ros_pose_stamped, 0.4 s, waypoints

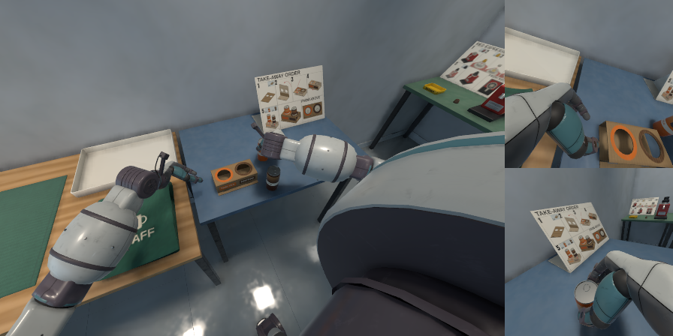R 607 -507 99, 59 5 -81, 7 -100 -1, 47, tips 21 21 153, 29 89 155, 6 88 154. L 642 -159 97, -24 -69 -68, -95 2 31, 25, tips 21 -26 153, 22 -90 155, 9 -54 93. Base. Head -38 50. Camera 121 -48 719, 50 -40 -77, -62 -79 0
right_pose: {position: {x: 0.6069, y: -0.5067, z: 0.0991}, orientation: {x: -0.950, y: -0.033, z: -0.310, w: 0.015}}
right_gripper: {position: 0.0474}
right_thumb: {thumb_x: 0.0215, thumb_y: 0.0207, thumb_z: 0.1530}
right_index: {index_x: 0.0295, index_y: 0.0891, index_z: 0.1546}
right_middle: {middle_x: 0.0056, middle_y: 0.0879, middle_z: 0.1542}
left_pose: {position: {x: 0.6419, y: -0.1587, z: 0.0972}, orientation: {x: 0.682, y: -0.612, z: 0.156, w: 0.368}}
left_gripper: {position: 0.0255}
left_thumb: {thumb_x: 0.0212, thumb_y: -0.0259, thumb_z: 0.1530}
left_index: {index_x: 0.0222, index_y: -0.0898, index_z: 0.1549}
left_middle: {middle_x: 0.0087, middle_y: -0.0539, middle_z: 0.0929}
base: {forward: 0.0000, left: 0.0000, turn_left: 0.000}
head: {pan: -0.668, tilt: 0.872}

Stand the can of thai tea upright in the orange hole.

right_pose: {position: {x: 0.6068, y: -0.5004, z: 0.1291}, orientation: {x: -0.950, y: -0.035, z: -0.311, w: 0.013}}
right_gripper: {position: 0.0330}
right_thumb: {thumb_x: 0.0225, thumb_y: 0.0380, thumb_z: 0.1501}
right_index: {index_x: 0.0291, index_y: 0.0781, index_z: 0.1525}
right_middle: {middle_x: 0.0059, middle_y: 0.0814, middle_z: 0.1524}
left_pose: {position: {x: 0.6419, y: -0.1595, z: 0.0966}, orientation: {x: 0.683, y: -0.614, z: 0.156, w: 0.364}}
left_gripper: {position: 0.0254}
left_thumb: {thumb_x: 0.0209, thumb_y: -0.0265, thumb_z: 0.1537}
left_index: {index_x: 0.0223, index_y: -0.0898, index_z: 0.1542}
left_middle: {middle_x: 0.0087, middle_y: -0.0539, middle_z: 0.0931}
